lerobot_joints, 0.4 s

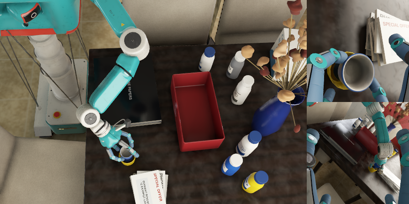R joints 61 56 -47 89 -31 69 -159, 456 -117 312, -28 93 -24, 96 26 -9, 126, tips 0 -73 123, 72 0 123, 0 72 123, -72 0 123. L joints 71 49 -80 78 -138 83 107, 615 387 85, 39 55 -73, 43 59 68, 109, tips 0 61 123, 28 0 123, 0 -61 124, -29 0 124. Torso joints 417. Camera 970 441 1219, -44 5 -90, 6 100 2
{"right_j1.pos": 61.2, "right_j2.pos": 55.7, "right_j3.pos": -47.0, "right_j4.pos": 88.8, "right_j5.pos": -30.5, "right_j6.pos": 69.2, "right_j7.pos": -158.7, "right_grip.pos": 100, "right_thumb_x.pos": 0.0, "right_thumb_y.pos": -72.5, "right_thumb_z.pos": 123.2, "right_index_x.pos": 72.4, "right_index_y.pos": 0.0, "right_index_z.pos": 123.3, "right_middle_x.pos": 0.0, "right_middle_y.pos": 72.4, "right_middle_z.pos": 123.3, "right_ring_x.pos": -72.4, "right_ring_y.pos": 0.0, "right_ring_z.pos": 123.3, "left_j1.pos": 70.7, "left_j2.pos": 48.7, "left_j3.pos": -80.0, "left_j4.pos": 77.8, "left_j5.pos": -137.6, "left_j6.pos": 82.9, "left_j7.pos": 107.1, "left_grip.pos": 87, "left_thumb_x.pos": 0.0, "left_thumb_y.pos": 61.4, "left_thumb_z.pos": 123.4, "left_index_x.pos": 28.3, "left_index_y.pos": 0.0, "left_index_z.pos": 123.3, "left_middle_x.pos": 0.0, "left_middle_y.pos": -61.2, "left_middle_z.pos": 123.6, "left_ring_x.pos": -28.5, "left_ring_y.pos": 0.0, "left_ring_z.pos": 123.5, "t1.pos": 417.3}

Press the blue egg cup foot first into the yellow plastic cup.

{"right_j1.pos": 61.2, "right_j2.pos": 55.7, "right_j3.pos": -47.0, "right_j4.pos": 88.8, "right_j5.pos": -30.5, "right_j6.pos": 69.2, "right_j7.pos": -158.7, "right_grip.pos": 100, "right_thumb_x.pos": 0.0, "right_thumb_y.pos": -72.5, "right_thumb_z.pos": 123.2, "right_index_x.pos": 72.3, "right_index_y.pos": 0.0, "right_index_z.pos": 123.3, "right_middle_x.pos": 0.0, "right_middle_y.pos": 72.3, "right_middle_z.pos": 123.3, "right_ring_x.pos": -72.3, "right_ring_y.pos": 0.0, "right_ring_z.pos": 123.3, "left_j1.pos": 69.1, "left_j2.pos": 47.3, "left_j3.pos": -80.6, "left_j4.pos": 76.0, "left_j5.pos": -139.0, "left_j6.pos": 81.2, "left_j7.pos": 107.9, "left_grip.pos": 87, "left_thumb_x.pos": 0.0, "left_thumb_y.pos": 61.2, "left_thumb_z.pos": 123.5, "left_index_x.pos": 12.3, "left_index_y.pos": 0.0, "left_index_z.pos": 117.7, "left_middle_x.pos": 0.0, "left_middle_y.pos": -61.0, "left_middle_z.pos": 123.7, "left_ring_x.pos": -12.4, "left_ring_y.pos": 0.0, "left_ring_z.pos": 117.9, "t1.pos": 417.4}
